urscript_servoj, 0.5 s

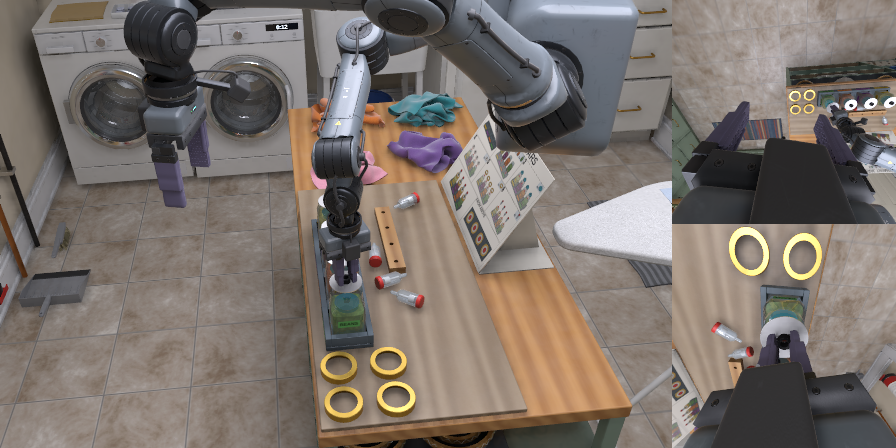R joints 78 -11 -113 78 -68 -8 60, 360 108 179, 0 -1 -100, 86 50 0, 19. L joints -34 147 27 78 -78 48 114, 527 419 606, 0 0 -100, 0 -100 0, 94. Torso joints 714. Base. Camera 173 1188 1121, 15 -79 -59, -99 -16 -3
servoj([1.3537, -0.1941, -1.9659, 1.3695, -1.1897, -0.1398, 1.0536]) # right
rq_move(204) # right
servoj([-0.5872, 2.5611, 0.4710, 1.3658, -1.3629, 0.8332, 1.9914]) # left
rq_move(0) # left
set_torso([0.714])
set_base([0.000, 0.000, 0.0000])

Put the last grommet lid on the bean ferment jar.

servoj([1.3182, -0.1986, -1.9920, 1.3340, -1.1535, -0.1595, 1.0271]) # right
rq_move(255) # right
set_base([0.000, 0.000, 0.0001])
